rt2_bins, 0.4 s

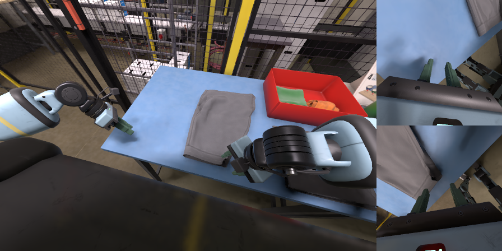R 356 -85 85, 13 24 -96, -68 -68 -27, 52. L 402 325 72, 8 -51 -86, -68 -66 33, 30. Base. Head 14 54. Camera 183 18 503, 56 14 -81, 25 -97 0

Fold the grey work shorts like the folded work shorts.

0 128 128 128 128 128 128 135 129 72 135 132 101 69 185 128 128 128 128 128
